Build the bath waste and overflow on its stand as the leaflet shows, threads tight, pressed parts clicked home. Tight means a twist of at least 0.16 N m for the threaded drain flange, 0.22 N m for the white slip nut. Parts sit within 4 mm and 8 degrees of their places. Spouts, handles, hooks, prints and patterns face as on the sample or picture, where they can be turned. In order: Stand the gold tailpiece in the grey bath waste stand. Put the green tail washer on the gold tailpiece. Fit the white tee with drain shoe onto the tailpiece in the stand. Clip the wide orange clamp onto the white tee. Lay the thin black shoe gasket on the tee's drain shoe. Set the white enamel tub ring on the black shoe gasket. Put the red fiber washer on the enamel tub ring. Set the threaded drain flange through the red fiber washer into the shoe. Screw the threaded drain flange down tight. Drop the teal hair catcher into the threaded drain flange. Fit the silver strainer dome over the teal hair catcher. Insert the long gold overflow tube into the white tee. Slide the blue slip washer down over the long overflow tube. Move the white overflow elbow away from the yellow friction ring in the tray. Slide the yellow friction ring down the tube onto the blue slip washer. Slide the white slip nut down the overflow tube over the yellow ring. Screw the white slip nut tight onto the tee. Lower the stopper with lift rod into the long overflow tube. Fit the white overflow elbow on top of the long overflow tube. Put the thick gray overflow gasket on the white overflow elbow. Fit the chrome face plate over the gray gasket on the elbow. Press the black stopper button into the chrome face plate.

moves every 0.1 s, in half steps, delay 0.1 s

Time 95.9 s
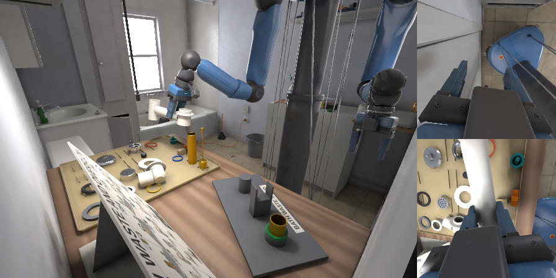C524 R465559444464593505556517581037e551539471 L630579392494599490447505585070e676536463

R543458425502436503500
R540466427501436504500
R538472428502436509500
R540478430502438509500
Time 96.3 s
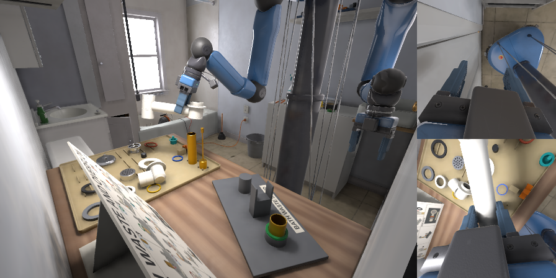C524 R474550427462592488510517598037e553539471 L630579392494599490447505585070e676536463

R538480431502438509500
R539484433503436510500
R539488433504438509500
R542492433505438506500
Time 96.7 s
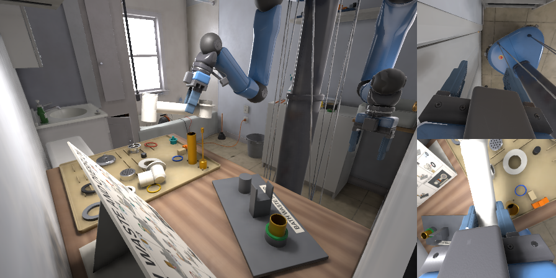C524 R483546412465590472461513591037e554540470 L630579392494599490447505585070e676536463

R544496432505438506500
R545500431508438507500
R548502428508438507500
R550506424506438508500
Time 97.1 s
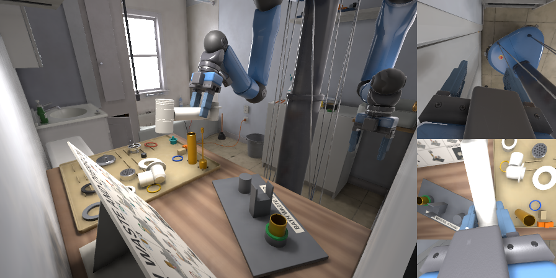C524 R493546396477590463422506563037e552539467 L630579392494599490447505585070e676536463

R552512420503438510500
R556522418504440509500
R559532415506442505500
R557544416508446504500
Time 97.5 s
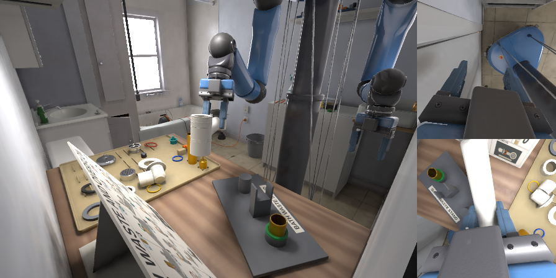C524 R505550378490591459402498520037e549538460 L630579392494599490447505585070e676536463

R552556423510454503500
R543564437511462502500
R533564455513468500500
R521546474515480496500
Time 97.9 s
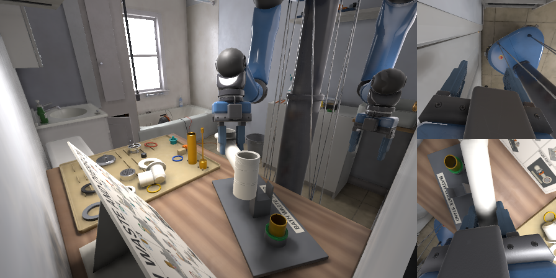C524 R516564362501594466401496485037e548536451 L630579392494599490447505585070e676536463

R510526490515490496500
R503510500508496497500
hold
hold
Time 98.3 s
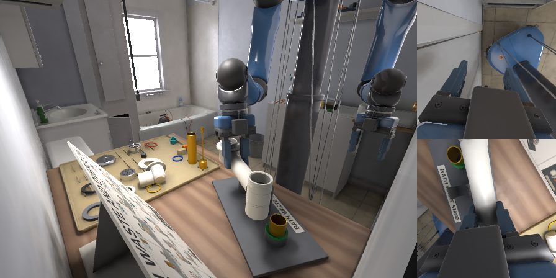C524 R518569360506597475403500477037e546534445 L630579392494599490447505585070e676536463

hold
R515502504
R530506507
R544508512500500500500
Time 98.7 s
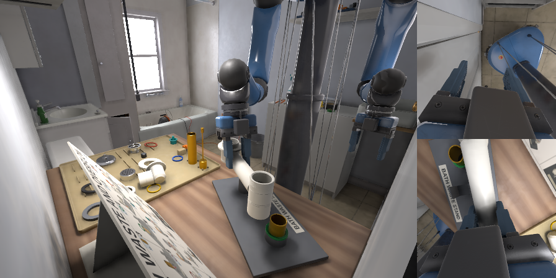C524 R520570360506597475403500478037e547534446 L629579392494599490447505585070e676536463

R554510515
R550512513
R536514511
R520516507
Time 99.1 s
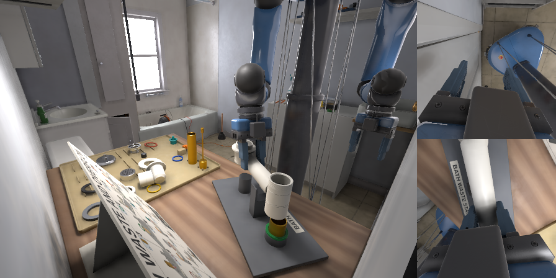C524 R531572363506597475403500478037e551536451 L630579392494599490447505585070e676536463

R508518501
R503518500
R500516500
R498518501
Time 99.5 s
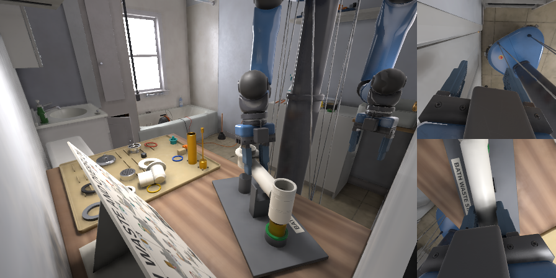C524 R533577364506597475403500478037e553537453 L629579392494599490447505585070e676536463

R500520500
R501522502
R500524500
R500524500
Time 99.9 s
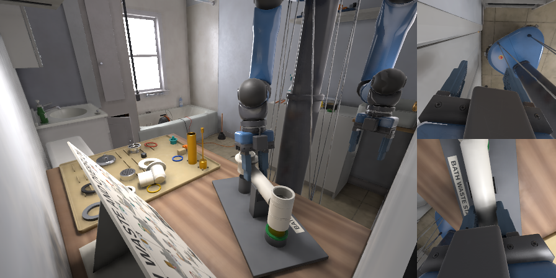C524 R533582364506597475403500478037e553537454 L630579392494599490447505585070e676536463

R500520500
R500514500
R502510499
R500506500
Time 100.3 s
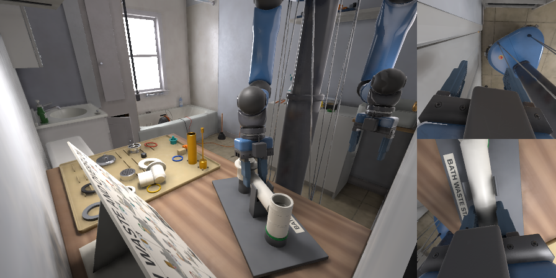C524 R532586363506597475403500478037e553537454 L630579392494599490447505585070e676536463

hold
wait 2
R500502500
R500500500500500500510
hold
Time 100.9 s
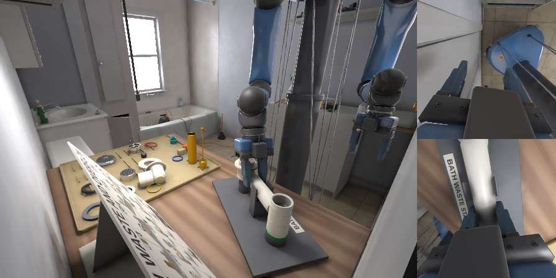C524 R532586363506597475403500478037e553537454 L630579392494599490447505585070e676536463

hold
hold
R500496500
R500482500
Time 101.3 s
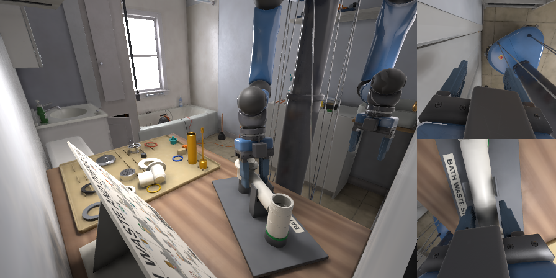C524 R532586363506597475403500478047e553537454 L630579392494599490447505585070e676536463

R498464501
R498450501496502501500
R495440504491504502500
R488424514487506502500
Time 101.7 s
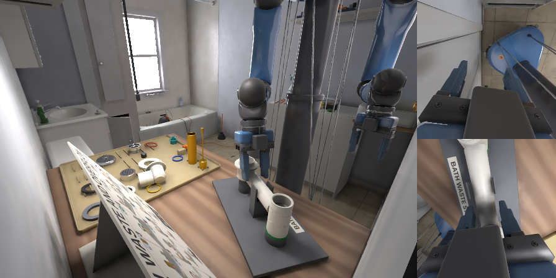C524 R532579363505596473402499478047e553537454 L630579392494599490447505585070e676536463

R481410525482510503500
R471408542484514502500
R462412556487518502487
R454424568487520502500
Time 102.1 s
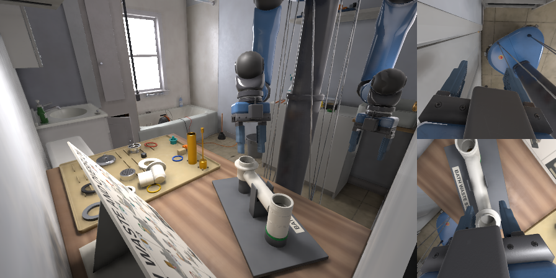C524 R528560369501593462401495486047e554538460 L630579392494599490447505585070e676536463

R446438578485522504500
R442452586491526504500
R440466593497528502500
R435482597503532500500
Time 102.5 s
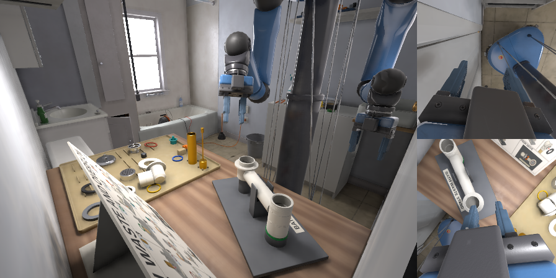C524 R517546386491588454400492504034e556540469 L630579392494599490447505585070e676536463

R435496600509534498500
R436510601510536497500
R436520601512538499500
R439532602512538499500
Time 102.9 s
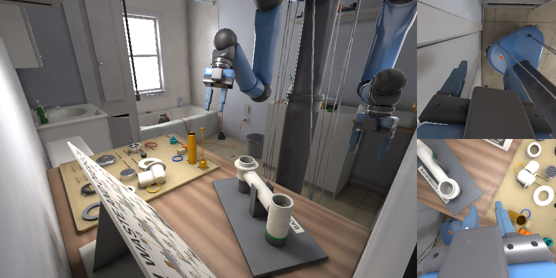C524 R503544408481590460404493528034e559540475 L630579392494599490447505585070e676536463

R439540599512536499500
R444552595515534496500
R448560590515532494500
R452572586516530488500
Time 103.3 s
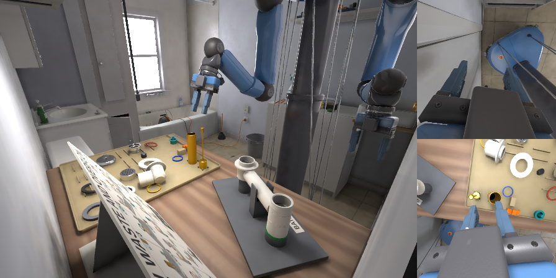C524 R490552429475593475415491552034e564540477 L630579392494599490447505585070e676536463

R458582580518528484500
R462588572515524484500
R467594563512520486500
R476596551511516484500
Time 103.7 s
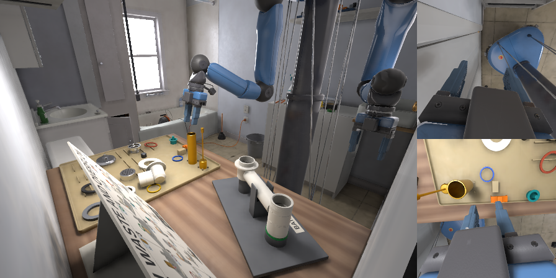C524 R480570447482598490427493568034e562540476 L630579392494599490447505585070e676536463

R485590539510514480500
R492570526510510480500
R496546515507506482500
R498522507504504489500
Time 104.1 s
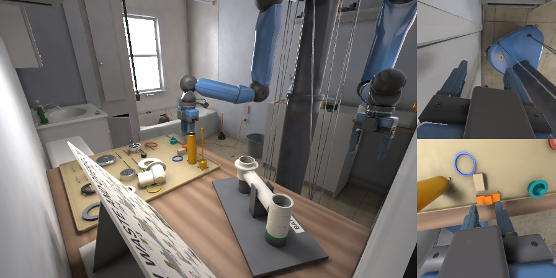C524 R476588456495600498433498575034e557540474 L630579392494599490447505585070e676536463

hold
hold
R503498500
hold
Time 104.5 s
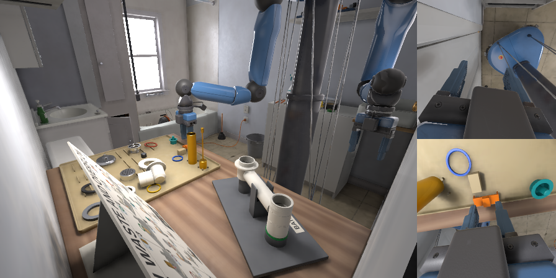C524 R476591456500600500435500576034e554540474 L630579392494599490447505585070e676536463

hold
R500514500500500500495
R499528498
R499532498
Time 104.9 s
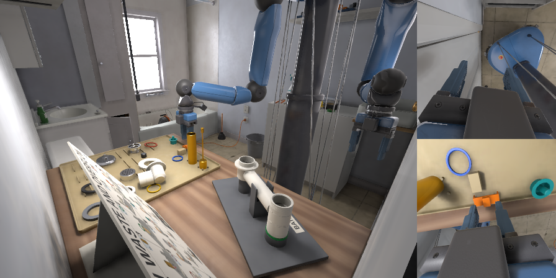C524 R476592457500600500435500576034e554540474 L630579392494599490447505585070e676536463

R500528500
R500522500
R500516500500500500471
R500508500
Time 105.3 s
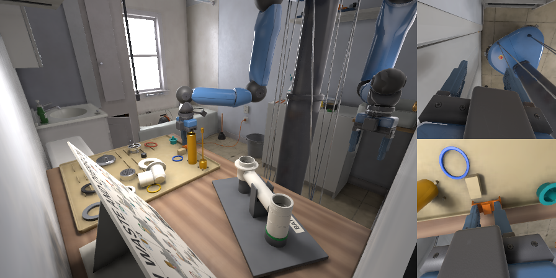C524 R476599456500600500435500576029e554540474 L630579392494599490447505585070e676536463

hold
hold
R500500500
R500490500
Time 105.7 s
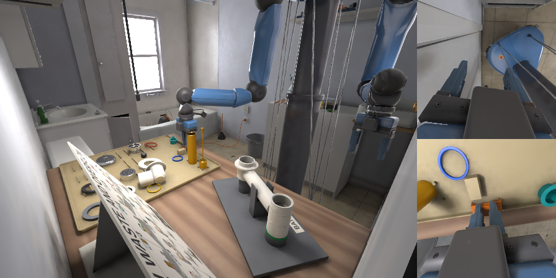C524 R476600456500600500435500576015e554540474 L630579392494599490447505585070e676536463

R500474500498500501500
R498452497498498507500
R497434490496496518500
R499416476493492528500
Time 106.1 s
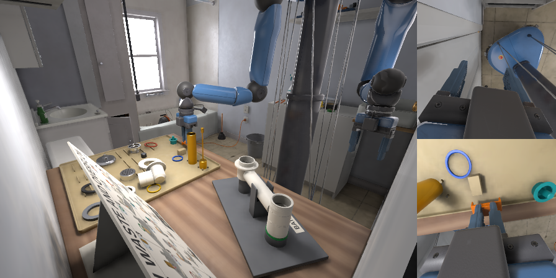C524 R475592456495600499434498575015e555540474 L629579392494599490447505585070e676536463

R501400462490488533500
R507396450492486529500
R512402440491484522500
R517410430489480518500
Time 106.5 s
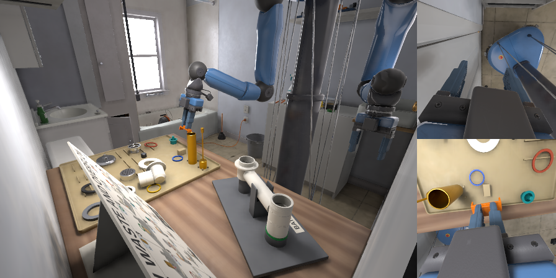C524 R477570446474596492429487569015e563540476 L630579392494599490447505585070e676536463

R521416421489478518500
R528424414491476514500
R533432407492474509500
R536440402490472510500
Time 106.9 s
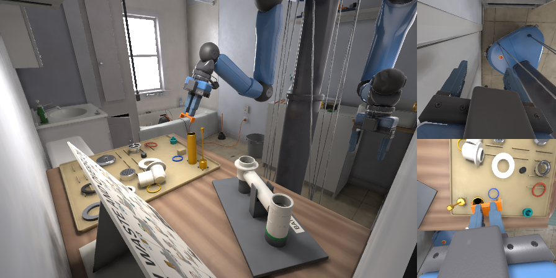C524 R482552428465591479420482557015e562540476 L630579392494599490447505585070e676536463

R538448398488470511500
R543458395490468507500
R547466394494468505500
R549476393497468502500
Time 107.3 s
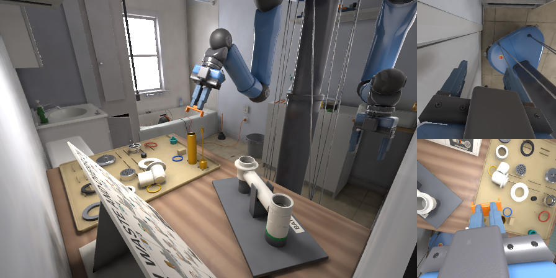C524 R491541406465587465410479539015e557540472 L630579392494599490447505585070e676536463

R550486394500468500500
R552496393502468499500
R555504393502470499500
R554514396506472495500
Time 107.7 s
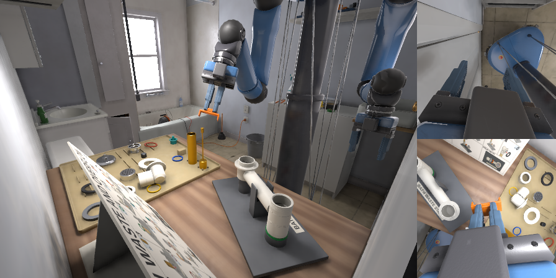C524 R503539382474587458404479516015e551538461 L630579392494599490447505585070e676536463

R555524401514474492500
R556536405515476494500
R554548409514478495500
R551564419520482493500
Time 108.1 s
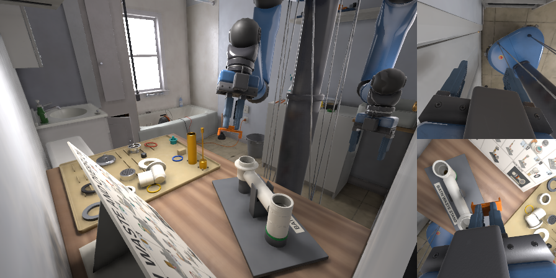C524 R515545361485592463402482496015e548535447 L630579392494599490447505585070e676536463

R549576433526484491500
R541578454534486489500
R531574471542488489500
R520556487537492489500
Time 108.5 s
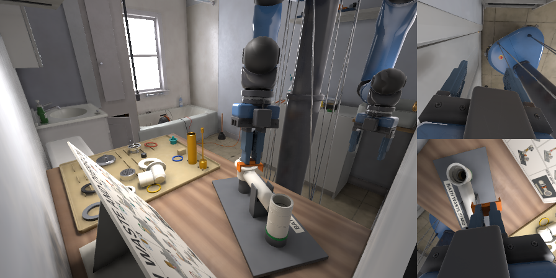C524 R525562348495599484402492481015e548529433 L630579392494599490447505585070e676536463

R512534496525496493500
R506516501512498496500
hold
hold
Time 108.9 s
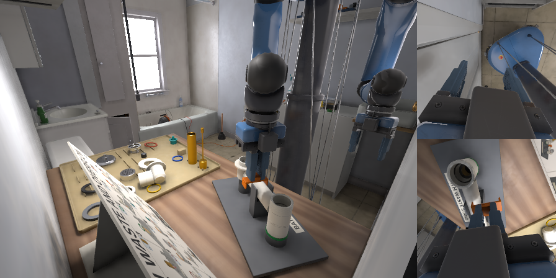C524 R527569346500600500403500477015e547523423 L630579391494599490447505585070e676536463

hold
R512504509
R525508519
R532510529
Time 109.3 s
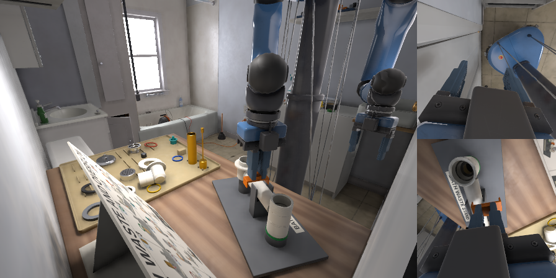C524 R529569348500600500403500477015e547523424 L630579392494599490447505585070e676536463

R533512530
R524518522
R511522512
R502520503
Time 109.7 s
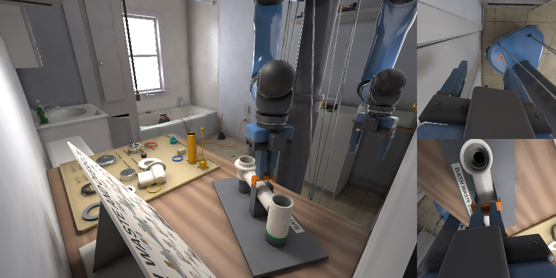C524 R535572353500600500403500477015e550528430 L630579392494599490447505585070e676536463

R499518498
R499518498
R500518500
R501514502
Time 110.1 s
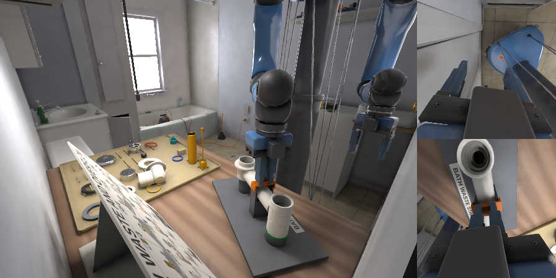C524 R535577353500600500403500477015e551528431 L630579392494599490447505585070e676536463

R501514502
R501520502
R501524502
R500530503
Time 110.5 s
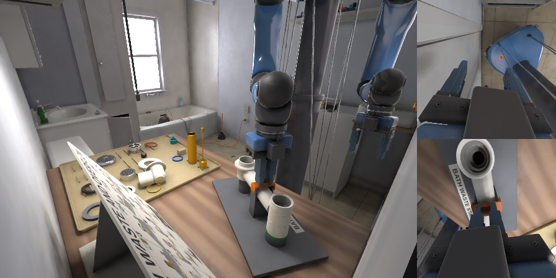C524 R535577353500600499403499478015e551528431 L630579392494599490447505585070e676536463

R501534502
hold
R502534499
hold
hold
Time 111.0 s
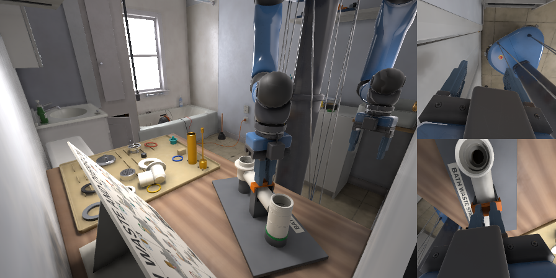C524 R535577354499600499403499478015e551528431 L630579393494599489447506585070e676536463

R502524499502500499500
R500514500
R500504500
R500494500
hold
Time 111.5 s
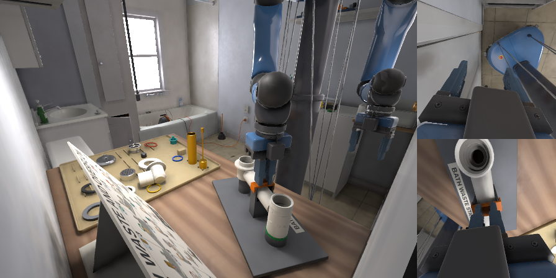C524 R535577354500600500403500478015e551529432 L630579392494599490447505585070e676536463

R500492500
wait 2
R500496500
R500498500500500500510
hold
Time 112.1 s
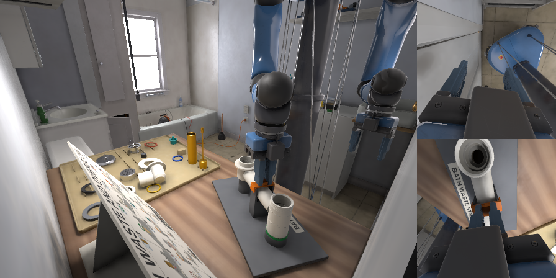C524 R535577354500600500403500478015e551528432 L630579392494599490447505585070e676536463

hold
hold
hold
hold
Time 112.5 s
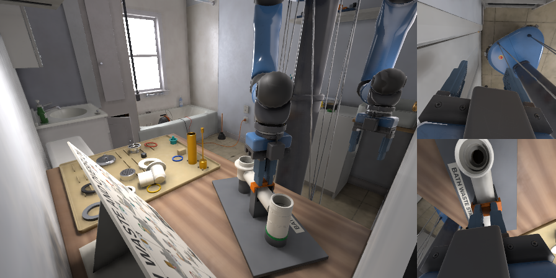C524 R535577353500600500403500478024e551528432 L630579392494599490447505585070e676536463

hold
R500488500
R497470500
R486454498494498502500
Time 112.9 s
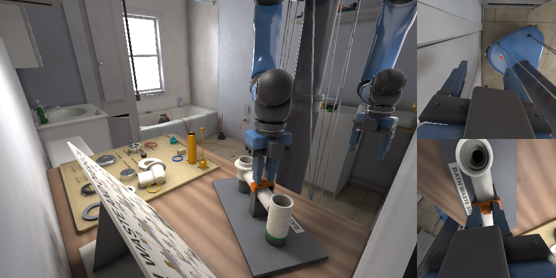C524 R535575354500600500403500478025e551528431 L630579392494599490447505585070e676536463

R470446497485494504509
R442452499488490504500
R416466498494486505500
R400484498498480504500
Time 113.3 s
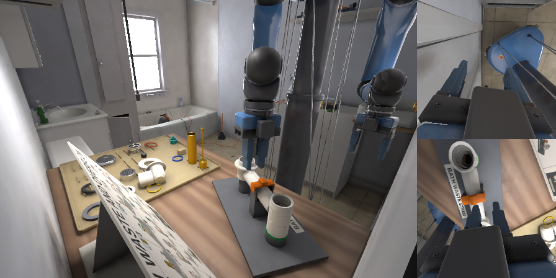C524 R525564353497600492404495472025e548528432 L630579392494599490447505585070e676536463

R396500499501478502500
R396508499501478502500
R398510497500480503500
R406506499500484503500
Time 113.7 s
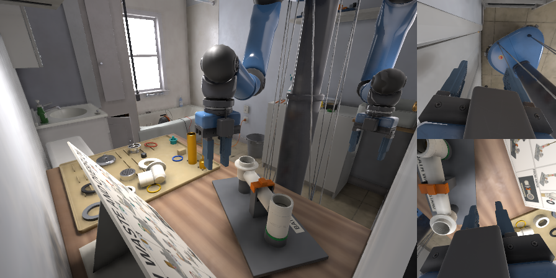C524 R502565353498600492410494457034e538524429 L630579392494599490447505585070e676536463

R417502500500488503500
R440500500
R460500500498496501500
R482498499
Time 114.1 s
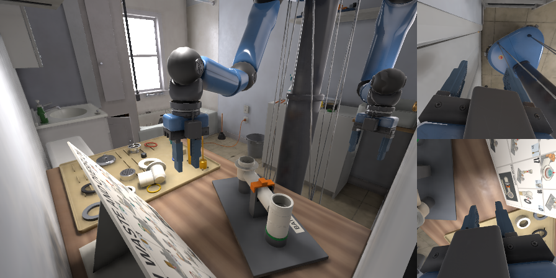C524 R485565352497600491414493450034e529519425 L630579392494599490447505585070e676536463

hold
hold
R500500500
hold
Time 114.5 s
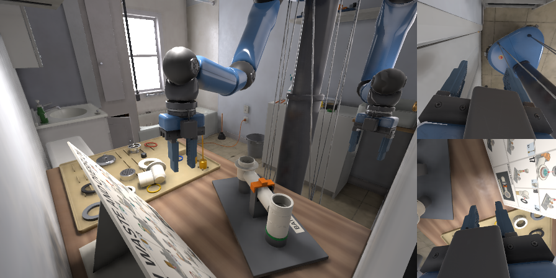C524 R484565352497600491414493449034e528518425 L630579392494599490447505585070e676536463

hold
B500496500
B498489500
B497481500
B496473500
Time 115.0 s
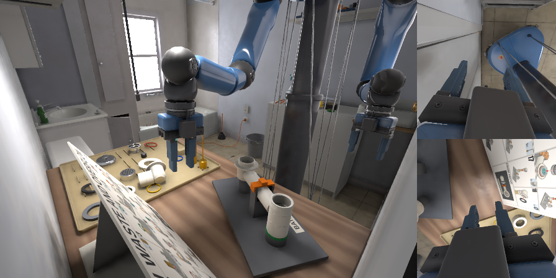C524 R483565353497600491414492449034e526518426 L628579392493599490447505585070e674536464

B495466500
B494461500
B493457500
B492454500
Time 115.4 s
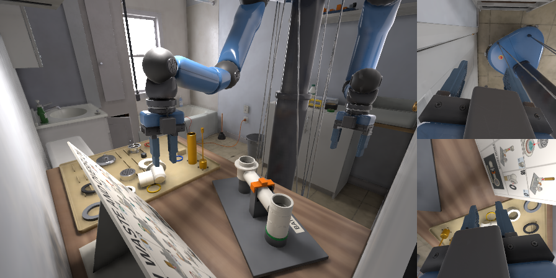C524 R469565360497600491414492449034e513518432 L615579399494599490447505585070e662536471

B492452500
R501498502 B492451500
B492451499
B492452499
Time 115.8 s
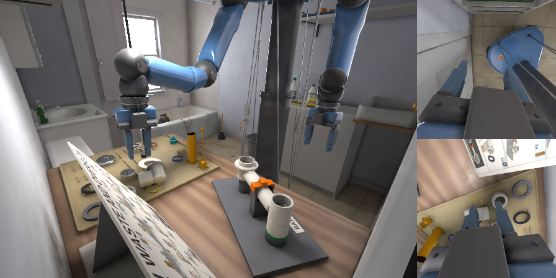C524 R450565370497600491414492449034e494518442 L596579409494599490447505585070e642536481

B493454500
B494458500
B494463500
B495469500
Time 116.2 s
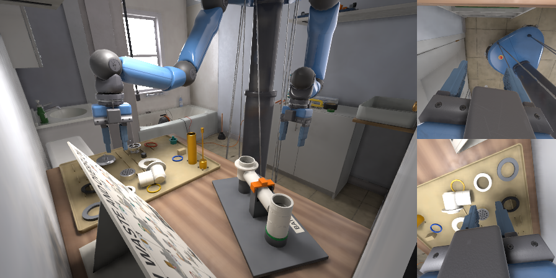C524 R430565380497600490414493449034e475518452 L576579419494599490447506585070e623536490

B496476500
B497483500
B498491500
hold
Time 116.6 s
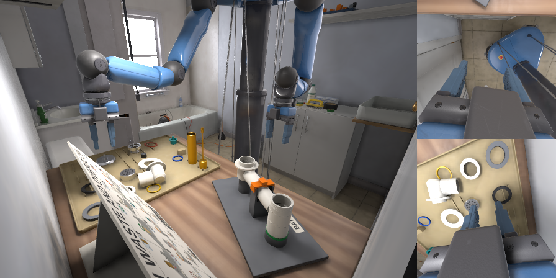C524 R420565385497600490414493449034e465518457 L566579424494599490447506585070e613536496

hold
hold
hold
hold
